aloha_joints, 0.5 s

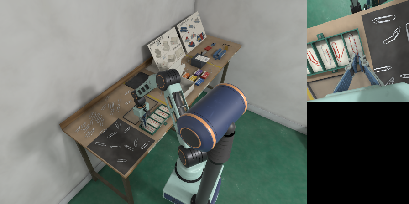R joints 39 42 14 100 -16 44 -8, 453 -238 31, -9 1 -100, 13 99 0, 8. Torso joints 382. Base. Camera -94 554 1186, 36 -62 -70, -87 -49 -2
[0.673, 0.737, 0.238, 1.753, -0.282, 0.766, -0.143, 0.06, 0.382, 0.000, 0.000, 0.000]

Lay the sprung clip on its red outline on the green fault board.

[0.678, 0.685, 0.281, 1.711, -0.298, 0.895, -0.267, 0.07, 0.382, 0.000, 0.000, 0.000]
